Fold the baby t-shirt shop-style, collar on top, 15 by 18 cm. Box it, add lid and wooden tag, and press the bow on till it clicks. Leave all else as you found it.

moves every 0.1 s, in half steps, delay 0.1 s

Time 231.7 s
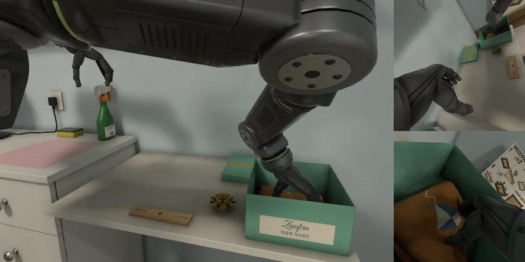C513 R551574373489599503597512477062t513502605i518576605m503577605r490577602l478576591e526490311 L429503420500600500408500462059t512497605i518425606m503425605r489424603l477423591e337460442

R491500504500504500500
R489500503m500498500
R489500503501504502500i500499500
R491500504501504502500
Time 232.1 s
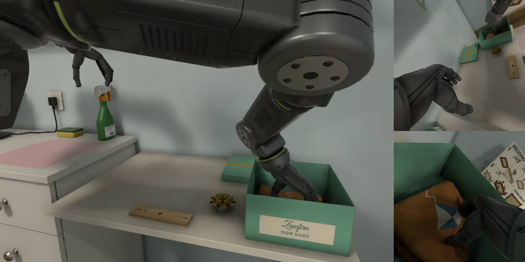C513 R550574374489599503596511475062t513502605i518576606m503577605r490577602l478576591e526490312 L429503420500600500408500462059t512497605i518425606m503425605r489424603l477423591e337460442

hold
R496500501500502500500
hold
hold
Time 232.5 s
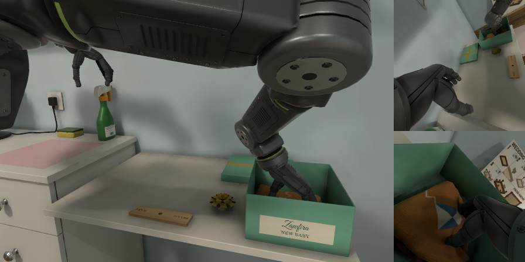C513 R549574374489599503596512473062t513502605i518576606m503577605r490577602l478576591e526490312 L429503420500600500408500462059t512497605i518425606m503425605r489424603l477423591e337460442

hold
R498494499500498500500
R498486499
R498476499500496500500i500500499
R496470499
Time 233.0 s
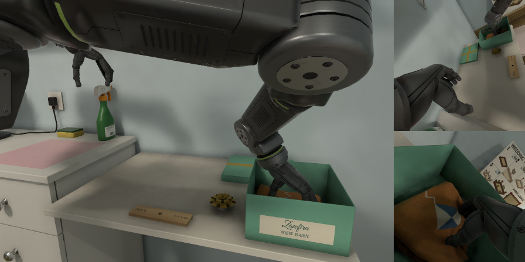C513 R549573374489599503596511474061t513502605i518576606m503576605r490577602l478576591e526490312 L429503420500600500408500462059t512497605i518425606m503425605r489424603l477423591e337460442

R496464499501496498500i500501500m500501500
R498460499499496498500t500501500i500500501m500501500r500499500l499501500
R498456501499492496500
R498454501499488496500t500502500i500498500m500499500r500498500
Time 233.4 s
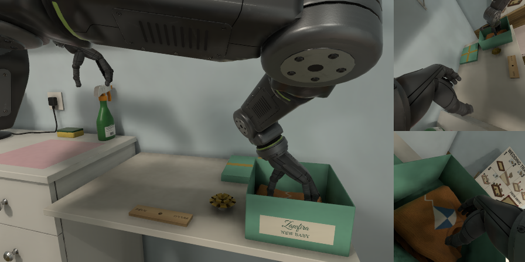C513 R549566374490599502597510477061t513502605i518576606m503576605r490577602l477577591e527488309 L429503420500600500408500462059t512497605i518425606m503425605r489424603l477423591e337460442

R498450508499486496500t500504500i500498500r500498500l500497501e501480488
R497448510499484496500t500501500i500500499m500498500l500499500e502480494
R498446514499484496500t500502500i500500499m500499500
R497448518499484496500t500508500i500496500m500497500r500498500l500501500
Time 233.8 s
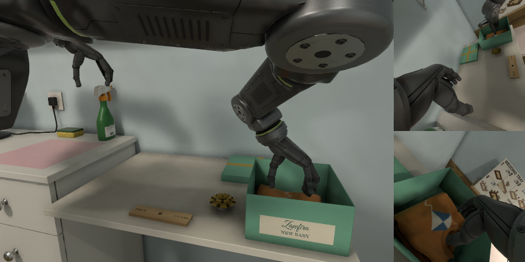C513 R549557376493600501599507486057t513505605i518575605m503574605r490575602l477575591e527485307 L429503420500600500408500462059t512497605i518425606m503425605r489424603l477423591e337460442

R497452520499482496500t500502500i500498500m500499500
R496458522499482496500t500508500i500495501m500497500r500498500l500498501
R495462526499482496500t500498500i500499500m500499500l500498500
R496466530501482496500t500499500i500499500m500498500r500498500l500497500
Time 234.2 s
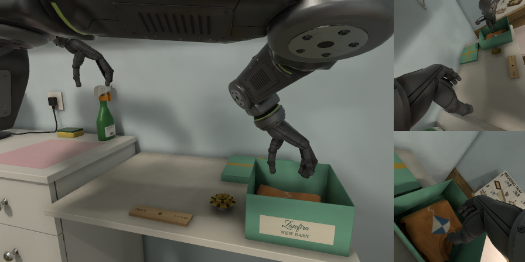C513 R549551379495600500600505495049t513510605i518571605m503572605r490573602l477575592e527483307 L429503420500600500408500462059t512497605i518425606m503425605r489424603l477423591e337460442

R495468534501482496500l500500499
R494470538501482496500i500499500m500498500r500498500l500501499
R493472540501482496500t500505500i500497500m500499500r500498500l499501499
R493476542501484496500t500501500i500498500m500498500r500498500l499502499e504486532
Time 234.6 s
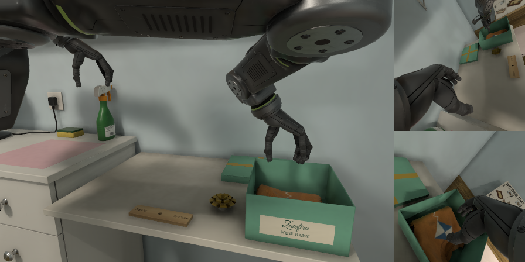C513 R548546385497600500600503506049t513508605i518571605m503571605r490571602l478571593e527482309 L429503420500600500408500462059t512497605i518425606m503425605r489424603l477423591e337460442

R492480544501484496500t500505500i500497500l499500499e503480534
R492482544501486496500t500499500i500499500m500498500r500498500l499504499e503478534
R491486541501486498500l499501499e503482536
R492488537501488498500t500499500l499504498e500490531
